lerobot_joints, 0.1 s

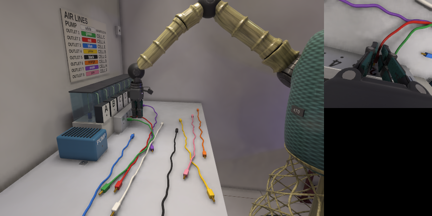R joints 132 17 8 90 -24 -45 19, 825 -317 57, 0 0 -100, 15 99 0, 13. Torso joints 529. Base. Camera 689 629 379, 0 -96 -29, -100 0 1
{"j1.pos": 132.0, "j2.pos": 16.7, "j3.pos": 7.6, "j4.pos": 89.8, "j5.pos": -24.3, "j6.pos": -44.8, "j7.pos": 18.9, "grip.pos": 12, "t1.pos": 529.0, "forward.pos": 0.0, "left.pos": 0.0, "turn_left.pos": 0.0}

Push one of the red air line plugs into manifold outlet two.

{"j1.pos": 131.8, "j2.pos": 16.7, "j3.pos": 7.6, "j4.pos": 89.4, "j5.pos": -24.3, "j6.pos": -44.8, "j7.pos": 18.8, "grip.pos": 0, "t1.pos": 528.9, "forward.pos": 0.1, "left.pos": 0.0, "turn_left.pos": 0.0}
